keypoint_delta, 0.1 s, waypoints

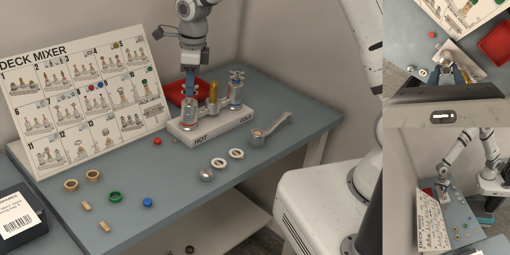R 22 570 1019, 0 100 -1, 6 1 100, 31. Camera 725, 2 57 82, 100 -4 0

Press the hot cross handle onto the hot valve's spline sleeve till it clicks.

R500518499500501512500500490
